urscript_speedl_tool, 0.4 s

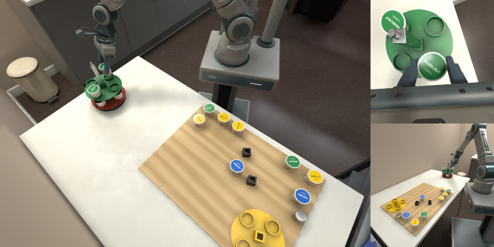R -373 589 684, -31 93 -21, -56 0 83, 49. Base. Camera 743, -2 84 54, 100 3 0

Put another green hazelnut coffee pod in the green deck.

speedl(in_tool([0.001, 0.005, 0.001, 0.00, 0.00, 0.00]), a=5)
rq_move(148)
set_base([0.000, 0.000, 0.000])
